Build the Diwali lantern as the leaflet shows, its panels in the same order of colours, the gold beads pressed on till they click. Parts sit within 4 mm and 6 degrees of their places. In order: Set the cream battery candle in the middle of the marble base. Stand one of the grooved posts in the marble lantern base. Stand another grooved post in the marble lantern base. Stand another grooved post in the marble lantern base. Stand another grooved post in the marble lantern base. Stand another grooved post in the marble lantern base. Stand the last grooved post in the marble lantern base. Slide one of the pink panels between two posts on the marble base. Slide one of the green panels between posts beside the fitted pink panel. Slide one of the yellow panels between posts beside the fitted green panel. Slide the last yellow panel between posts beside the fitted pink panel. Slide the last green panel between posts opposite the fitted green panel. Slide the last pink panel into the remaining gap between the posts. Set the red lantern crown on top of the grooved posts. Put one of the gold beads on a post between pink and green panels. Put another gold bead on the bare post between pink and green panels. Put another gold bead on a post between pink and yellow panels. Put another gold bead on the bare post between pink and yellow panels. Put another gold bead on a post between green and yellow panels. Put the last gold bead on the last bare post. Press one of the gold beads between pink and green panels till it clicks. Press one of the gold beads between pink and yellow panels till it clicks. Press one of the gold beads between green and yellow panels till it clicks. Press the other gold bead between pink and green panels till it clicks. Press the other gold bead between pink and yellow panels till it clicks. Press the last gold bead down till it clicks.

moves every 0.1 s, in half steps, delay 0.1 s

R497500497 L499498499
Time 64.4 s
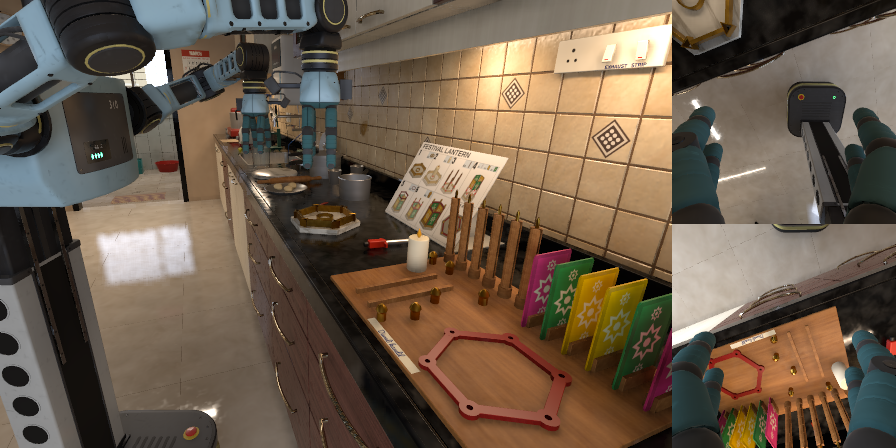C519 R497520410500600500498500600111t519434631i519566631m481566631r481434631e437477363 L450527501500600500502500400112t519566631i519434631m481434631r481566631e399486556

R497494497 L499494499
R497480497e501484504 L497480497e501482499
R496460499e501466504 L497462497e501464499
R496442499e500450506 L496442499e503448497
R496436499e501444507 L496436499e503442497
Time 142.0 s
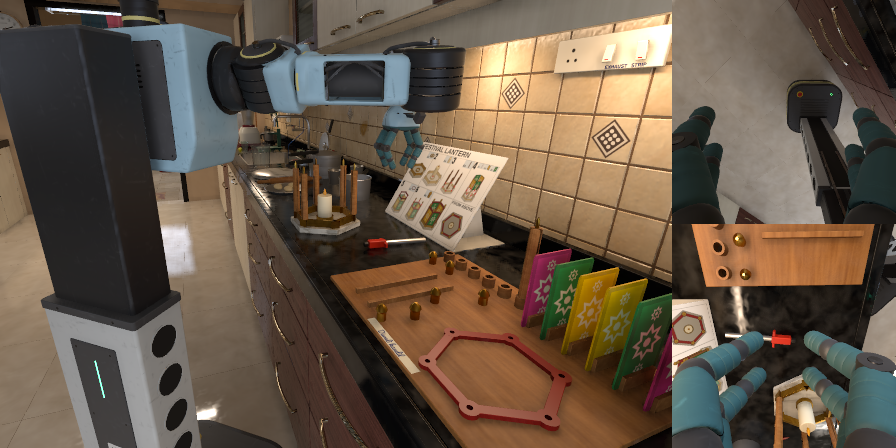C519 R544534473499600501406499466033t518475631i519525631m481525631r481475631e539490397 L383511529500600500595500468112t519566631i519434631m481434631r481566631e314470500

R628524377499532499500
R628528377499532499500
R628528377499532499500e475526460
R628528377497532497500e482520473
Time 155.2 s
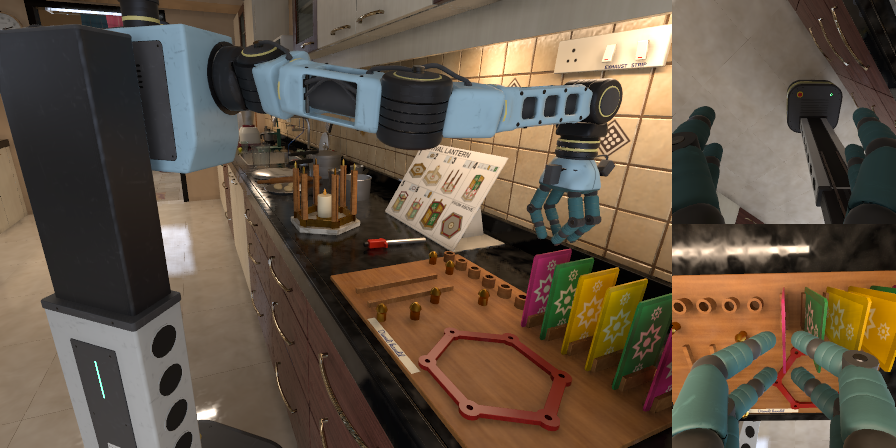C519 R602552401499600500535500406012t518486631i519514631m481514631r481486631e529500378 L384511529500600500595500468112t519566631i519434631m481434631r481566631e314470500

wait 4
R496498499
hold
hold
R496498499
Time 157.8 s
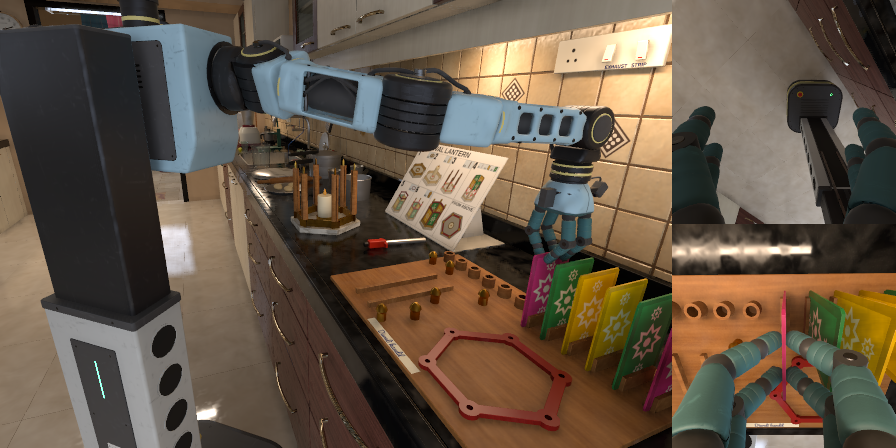C519 R602562401500600501536501407000t518492631i519508631m481508632r481493632e529501378 L384511529500600500595500468112t519566631i519434631m481434631r481566631e314470500

Rt500519489r500529481
Rr500528481
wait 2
R497478497e500504500
R496458499e497502497
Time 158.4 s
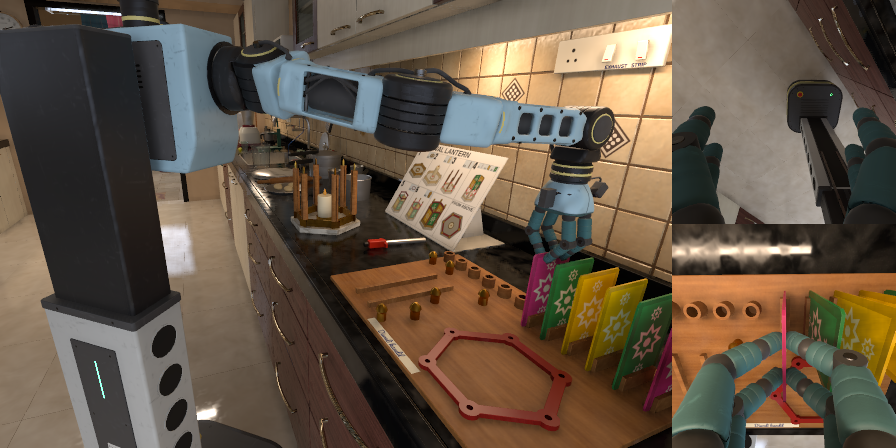C519 R602562401500600501536501407000t518494630i519507631m481507630r481494631e529501378 L384511529500600500595500468112t519566631i519434631m481434631r481566631e314470500

R491428505e497496494
R483410519500498500500e496490493
R459412553500494500500e492496489
R435424591500490500500
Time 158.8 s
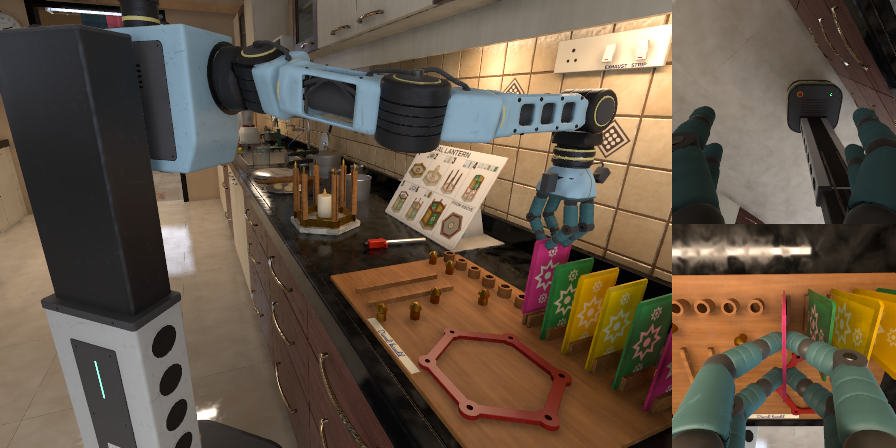C519 R602554402500600501536501407000t518494630i519507631m481507630r481494631e529500377 L384511529500600500595500468112t519566631i519434631m481434631r481566631e314470500

R414440619500488500500
R404450634499486501500
R398454640499486501500e510498513
R397456644501484501500e518496524
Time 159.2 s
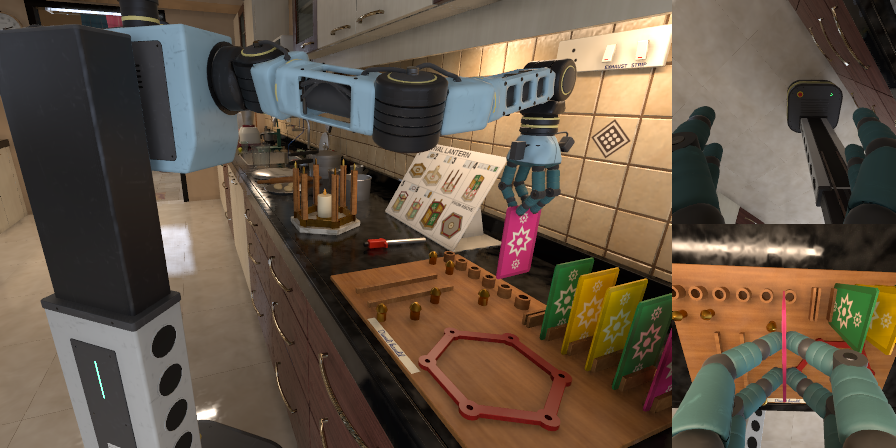C519 R591543418501600500541500409000t518494630i519507631m481507630r481494631e528500376 L384511529500600500595500468112t519566631i519434631m481434631r481566631e314470500

R397456641501484501500e526490536
R397456641501484501500e532480544
R397456641501484501500e539470557
R395456642501486501500e543462570
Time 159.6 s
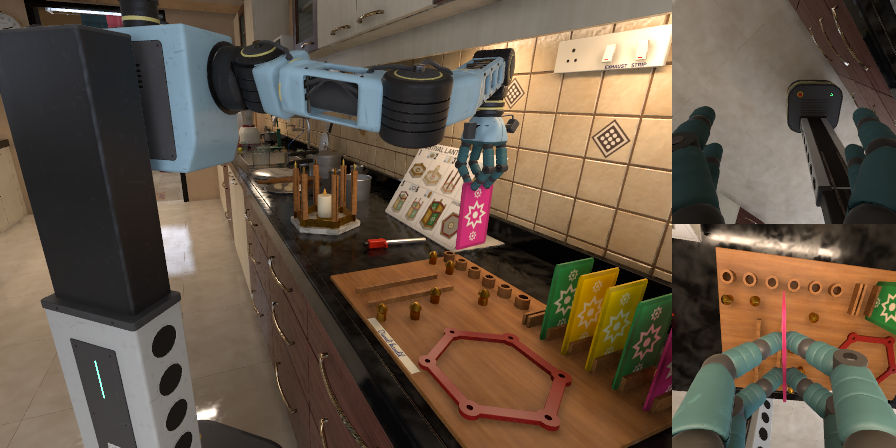C519 R578537437501600500548499412000t518494630i519507631m481507630r481494631e531499380 L384511529500600500595500468112t519566631i519434631m481434631r481566631e314470500

R395458642500484503500e542458579
R395458642500484503500
R395458642501484501500
R395456642501486501500
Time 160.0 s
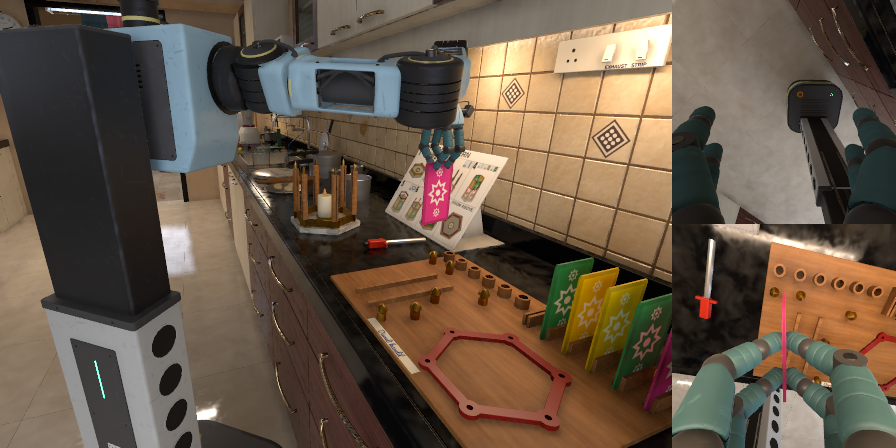C519 R561530462501600500556499417000t518494630i519507631m481507630r481494631e537493391 L384511529500600500595500468112t519566631i519434631m481434631r481566631e314470500

R395456642501486501500
R395456642501484501500
R395456642501484501500
R395458642501484501500e489434641
